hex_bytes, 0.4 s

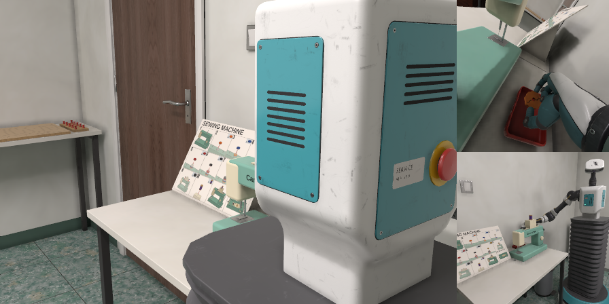R 279 515 1183, -22 97 6, -54 -17 82, 22, tips 17 21 106, 17 72 108, 7 44 64, -10 42 57, -22 41 52. Base. Camera 559, 0 24 97, 100 -1 0

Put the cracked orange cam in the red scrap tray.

7A37CC9677FC7F080AECF800800800800800800800800800800800800800800800800800800
